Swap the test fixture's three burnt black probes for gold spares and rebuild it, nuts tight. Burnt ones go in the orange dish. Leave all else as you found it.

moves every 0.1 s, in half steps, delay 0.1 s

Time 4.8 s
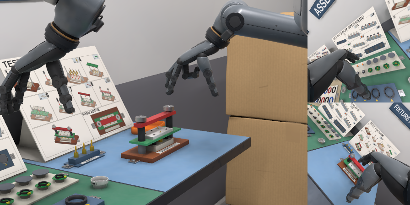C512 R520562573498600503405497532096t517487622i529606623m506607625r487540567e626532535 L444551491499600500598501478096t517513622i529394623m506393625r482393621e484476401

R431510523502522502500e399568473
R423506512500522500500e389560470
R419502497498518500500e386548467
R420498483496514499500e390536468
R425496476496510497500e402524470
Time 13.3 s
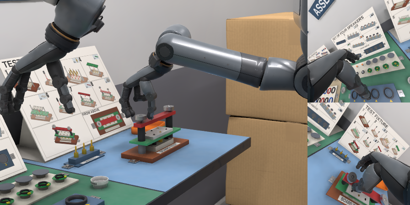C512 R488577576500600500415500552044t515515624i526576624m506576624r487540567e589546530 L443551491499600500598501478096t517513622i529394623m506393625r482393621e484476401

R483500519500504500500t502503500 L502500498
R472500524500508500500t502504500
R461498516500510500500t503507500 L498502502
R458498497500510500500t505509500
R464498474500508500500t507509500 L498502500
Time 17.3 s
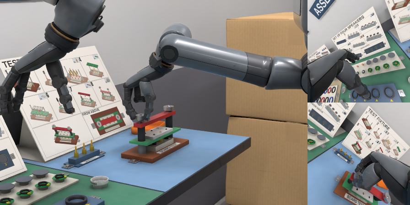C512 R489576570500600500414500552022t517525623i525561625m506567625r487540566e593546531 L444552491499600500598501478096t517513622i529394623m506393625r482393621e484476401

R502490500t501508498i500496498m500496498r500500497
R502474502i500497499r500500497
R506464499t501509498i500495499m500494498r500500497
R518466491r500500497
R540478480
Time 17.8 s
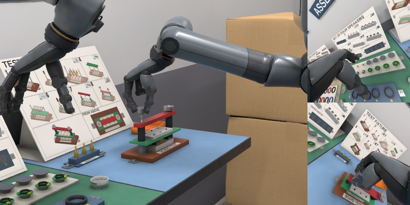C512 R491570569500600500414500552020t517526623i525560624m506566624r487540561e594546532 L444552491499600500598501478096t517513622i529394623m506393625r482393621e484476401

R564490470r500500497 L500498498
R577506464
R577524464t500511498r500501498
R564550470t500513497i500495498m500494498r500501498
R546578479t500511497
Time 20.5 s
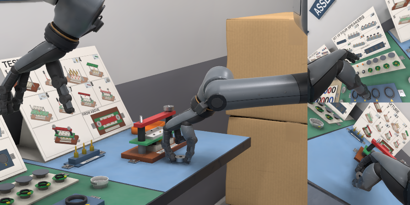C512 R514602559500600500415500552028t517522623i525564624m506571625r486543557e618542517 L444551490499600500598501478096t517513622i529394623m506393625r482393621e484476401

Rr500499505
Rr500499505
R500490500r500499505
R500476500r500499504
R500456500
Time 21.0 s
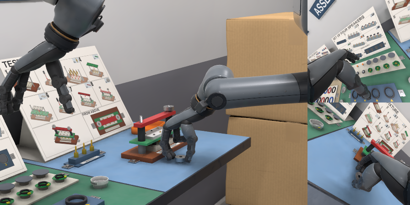C512 R514600559500600500415500552034t517521623i526572624m506572625r487541566e618541517 L444551490499600500598501478096t517513622i529394623m506393625r482393621e484476401

R500434502
R498420510
R497412520
R495414534t500496500i500504500m500504499
R492422549m500504499
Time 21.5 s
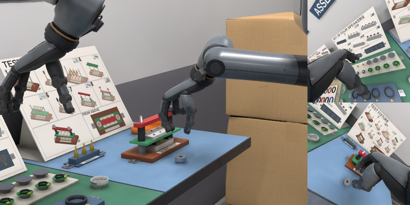C512 R513579563500600500414500552034t517521623i526572624m506572625r487540566e618540523 L444551490499600500598501478096t517513622i529394623m506393625r482393621e484476401

R491440567m500504500
R489458581i500502500
R487478591
R489492595
R489498591
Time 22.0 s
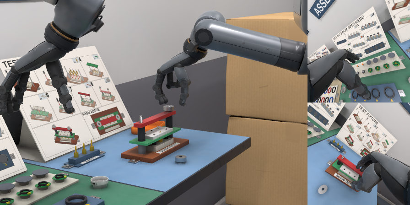C512 R510569586501600500414501552042t517518623i526576624m506576625r487540566e611539538 L444551490499600500598501478096t517513622i529394623m506393625r482393621e484476401

R491500582
R491500565
R495502544
R498502526
hold
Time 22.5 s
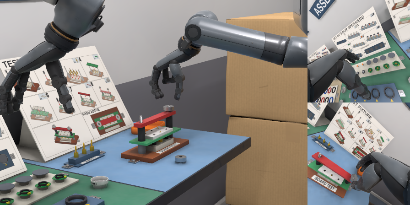C512 R508570601501600500414501552042t517518623i526576624m506576625r487540566e605537546 L444551491499600500598501478096t517513622i529394623m506393625r482393621e484476401

hold
hold
hold
hold
R500516500500500502500
R500532500
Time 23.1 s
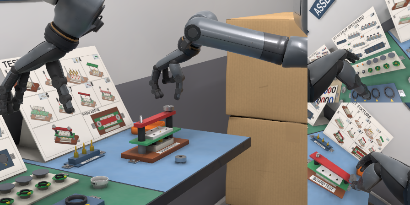C512 R508570602500600500414500552042t517518623i526576624m506576625r487540566e605537545 L444551490499600500598501478096t517513622i529394623m506393625r482393621e484476401

R502538498
R502534502
R495522517
R487506532
R481500540
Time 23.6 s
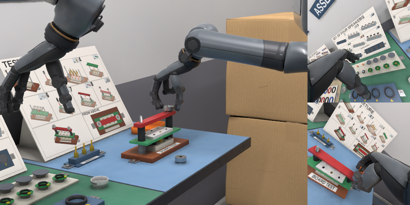C512 R507578604500600500414500552042t517517623i526576624m506576625r487540566e603537546 L444551490499600500598501478096t517513622i529394623m506393625r482393621e484476401

R476498539
R466498525t500507500
R457498505t501508500
R460498481t503508500
R474498463t504506500
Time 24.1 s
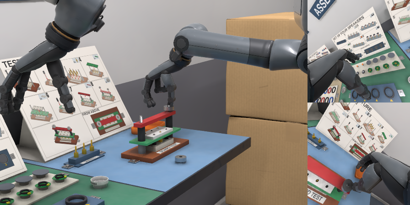C512 R500578610500600500414500552042t514517623i526576624m506576625r487540566e595537550 L444551491499600500598501478096t517513622i529394623m506393625r482393621e484476401

R495498457t505502500
R517500458
R534500475t501497500
R543502497t499495501 L504500503
R539502521t497493501
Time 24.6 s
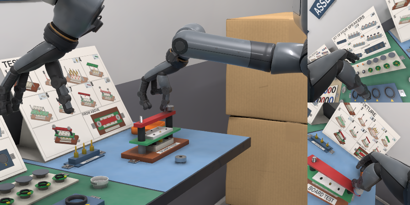C512 R501577601499600500414499552036t521524623i526576624m506576625r487540566e601538545 L443551490499600500598501479096t517513622i529394623m506393625r482393621e484476401

R530502537t494492501 L502500502
R514502549t492494500
R490502549500500500500t492502499 L501500508
R467500531t493506499 L499500506
R454498507t496507499
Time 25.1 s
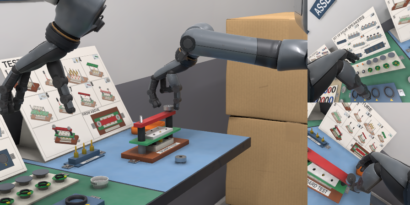C512 R505578610500600500415500552047t516512624i526576624m506576625r487540566e598536549 L444551491499600500598501478096t517513622i529394623m506393625r482393621e484476401

R458496481t499505500 L495500491
R472496463t502504500
R495498457t505502501
R517502458t505498501
R536504476t505495501
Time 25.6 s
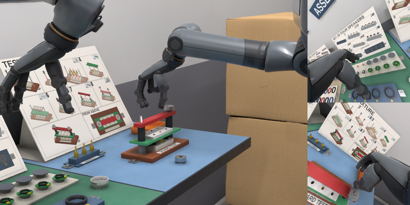C512 R498577604499600500414499552035t514524623i526576624m506576625r487540566e597538547 L443551490499600500598501478096t517513622i529394623m506393625r482393621e484476401

R545504495t503492501 L502500500
R542504517t499490501
R535502536t496489501 L503498505
R518502550t493490501
R498504552t488497500 L503500509
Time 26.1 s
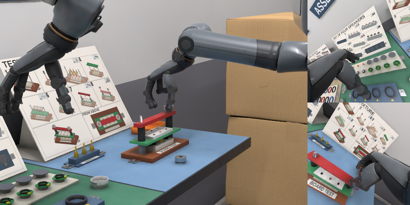C512 R505577604500600499415500552049t526510624i526576624m506576625r487540566e601537547 L444551489499600500598501479096t517513622i529394623m506393625r482393621e484476401

R472502536t491506499
R458500509t494509499 L496502501
R458498481t498508499 L493502493
R472496461t501507500
R494498452t505504500 L501498492
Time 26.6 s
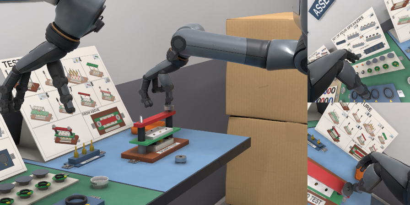C512 R498578609500600500415500552041t510518623i526576624m506576625r487540566e595537549 L443552491499600500598501478096t517513622i529394623m506393625r482393621e484476401

R515502458t506499501
R534504475t505495501
R548504494t504492502 L504500503
R546504518t501490502
R537504536t497489501 L503498505
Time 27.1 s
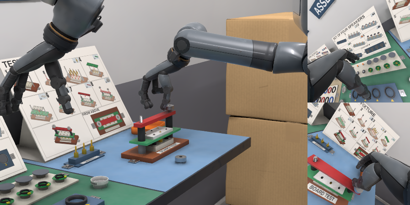C512 R503577601499600500414499552036t523524623i526576624m506576625r487540566e601538546 L443552490500600500598500479096t517513622i529394623m506393625r482393621e484476401

R518504550t493491500
R500504553t488497500 L501500508
R474502536t492506500
R458500509t494510500 L498502502
R458498481t497508499 L495500493
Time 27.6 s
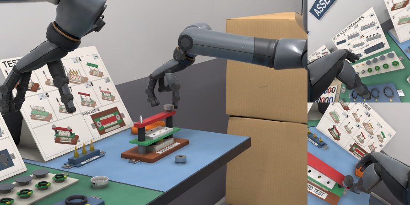C512 R503578611500600499415500552049t515510624i526576624m506576625r487540566e597536550 L444551492499600500598501478096t517513622i529394623m506393625r482393621e484476401

R470496461t500509499
R494498452t504505500 L501498492
R515502456t506500501
R536504476t506496501 L502500500
R547504496t504493501
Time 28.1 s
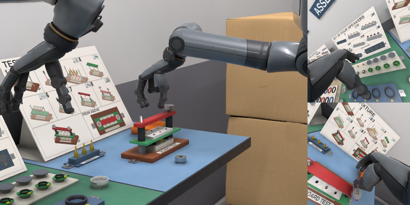C512 R499577602499600500414499552034t515526623i526576624m506576625r487540566e599538546 L443551490499600500598501478096t517513622i529394623m506393625r482393621e484476400

R544504517t501490501
R537504536t496488501 L503498505
R523504548t493487501
R505504554t489490501 L503498509
R484504546t486501500 L502500511
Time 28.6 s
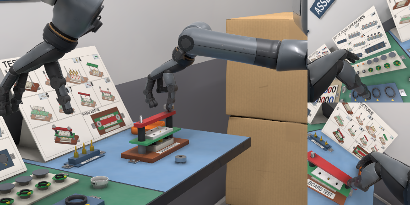C512 R505577606500600499415500552055t528505624i526576624m506576625r487540566e600536549 L443551489499600501598501479096t517513622i529394623m506393625r482393621e484476401

R462502520t490512500
R458502487t493514499 L496502499
R466498462t497514499 L494502489
R486496449t502512500 L496500485
R510500451t505506500
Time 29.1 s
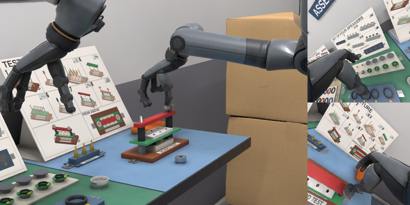C512 R498577607500600500415500552039t508521622i526576624m506576625r487540566e595537549 L443552491499600500598501478096t517513622i529394623m506393625r482393621e484476401

R535504471t505499501
R548506494t505494501 L503498505
R547506520t504489502 L503498507
R543506535t499483503 L503498507
R535506532t493479503 L505498505
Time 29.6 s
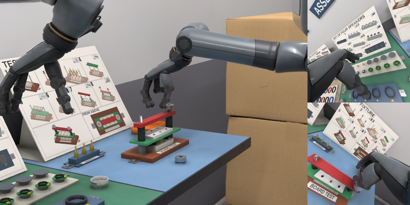C512 R502576602498600499414499551026t526533621i526576624m506576625r487540566e601537547 L443552490500600500598500479096t517513622i529394623m506393625r482393621e485476400

R533506524t490476503 L507498507
R531508519t486474503
R532508517t483471502 L507496507
Rt480468502
R533508511t477465501i500501500m500501500
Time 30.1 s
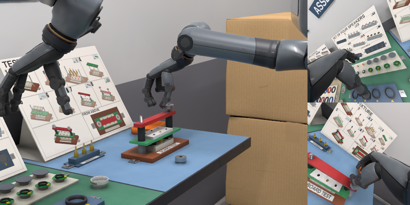C512 R503576604498600499415499552029t532531621i526576624m506576625r487540566e601537547 L443552490500600500598500479096t517513622i529394623m506393625r482393621e485476401

R539504498501500496500t475463499
R543502487t473468496
R519490483t491500498 L507496505
R498484488t506517502 L499500496
R485484490500498498500t510521503 L492504487
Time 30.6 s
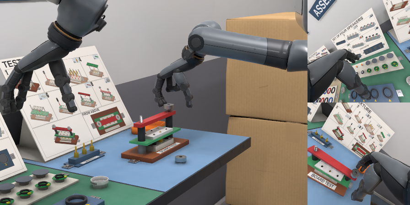C512 R511575603499600499415499553063t506497621i526577624m506577625r487540566e607537544 L445551493499600500597501478096t517513622i529394623m506393625r482393621e484476402

R487486492t509515501 L492502487
R496492497500498500500t504508500
R504498503 L506498503
R505508505 L505498505
R504518503 L501500504
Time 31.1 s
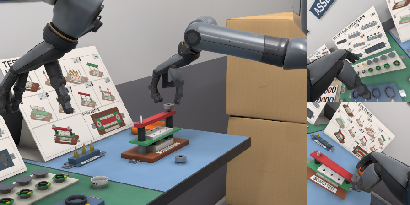C512 R508573601500600500414500552044t516516623i526577624m506577625r487540566e606537545 L444551490499600500598501478096t517513622i529394623m506393625r482393621e484476400

R500522498
R500520498t500501500i500499500m500499500
R500516500t501504500i500498500m500498500
R500510502t500501500
Rt500504500i500496500m500495500
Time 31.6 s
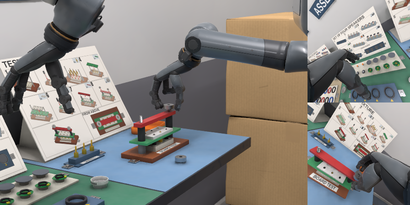C512 R508578601500600499414500552041t517518623i526576624m506576625r487540566e605537544 L444551490499600500598501478096t517513622i529394623m506393625r482393621e484476401

R500500498t500504500i500496500m500495500
R502500498i500496500m500495500 L500500500
Rt500504500i500496500m500495500
Rt500504500i500496500m500495500
R500500500t500504500i500496500m500495500 L500500500
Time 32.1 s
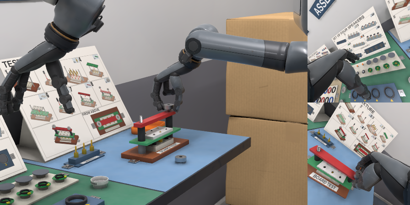C512 R508578601500600500414500552030t517523624i526570624m506569625r487540566e606537544 L444551490499600500598501478096t517513622i529394623m506393625r482393621e484476401

Rt500504500i500496500m500495500
Rt500501500i500496500m500495500
Rt500499500i500496500m500497500
Ri500499501m500500499
Rt501515497i500495499m500493497r500500499
Rt503529490i499489496m500487494r500500497
